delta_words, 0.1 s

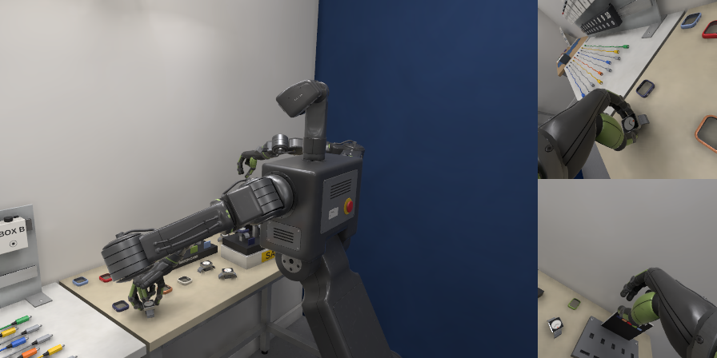R -92 370 1648, -30 93 22, -74 -37 56, 16, tips 15 31 125, 24 62 125, 6 62 125, -10 40 66, -22 39 59. L -327 623 1034, 0 100 -1, 89 0 45, 28, tips 15 -25 124, 24 -68 125, 7 -68 125, -10 -40 58, -21 -39 53. Base. Camera 657, 1 23 97, 100 -3 0

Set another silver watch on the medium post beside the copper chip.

R right 0 open 1t500500500i500500500m500500500r500500500l500500500 L up 5 close 15t501489497i499507498m500506498r499499498l500499499 B500500500
